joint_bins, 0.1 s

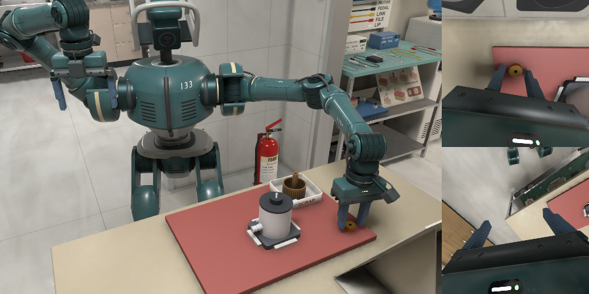R joints 154 33 -120 91 -39 101 -131, 379 -174 304, 0 0 -100, 0 100 0, 110. L joints 109 45 -120 52 -69 86 10, 570 445 45, 0 0 -100, 14 -99 0, 42. Torso joints 285. Base. Camera 1231 71 642, -87 8 -49, 9 100 -1

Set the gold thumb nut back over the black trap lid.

128 128 128 128 128 128 128 255 127 128 128 127 128 127 128 96 128 128 128 128
